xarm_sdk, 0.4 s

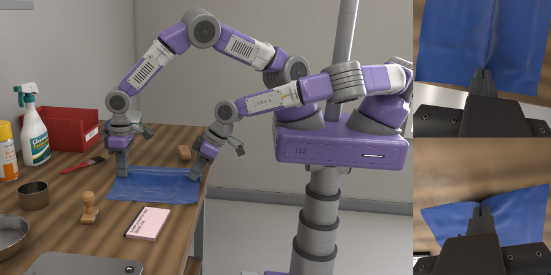R 240 -646 933, 0 0 -100, -100 -5 0, 2. L 228 -433 935, 2 -44 -90, -100 -5 0, 2. Camera 1186 -284 1404, -93 -11 -34, -13 99 3
right.set_servo_cartesian([239.7, -645.7, 932.6, -179.8, 0.0, -87.4])
right.set_gripper_position(22)
left.set_servo_cartesian([227.7, -432.5, 935.1, -179.8, -26.2, -87.3])
left.set_gripper_position(20)

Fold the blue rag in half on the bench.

right.set_servo_cartesian([245.0, -641.9, 1001.3, -180.1, 0.1, -88.5])
right.set_gripper_position(36)
left.set_servo_cartesian([236.9, -427.7, 1000.1, -180.0, -26.6, -88.6])
left.set_gripper_position(40)
